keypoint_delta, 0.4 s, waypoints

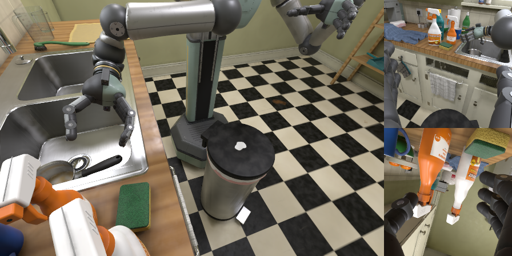R -186 295 245, 9 34 -94, 92 34 22, 80, tips 0 -50 145, 23 48 146, 0 48 146, -23 48 146. L 359 148 564, -74 7 -67, -67 2 75, 126, tips 0 76 145, 23 -74 147, 0 -74 147, -23 -74 147. Camera 1340, 3 74 68, 100 -3 0

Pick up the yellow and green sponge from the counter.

R500489494562466486484556531t500500500i500500500m500500500r500500500 L500500500500500500500500500
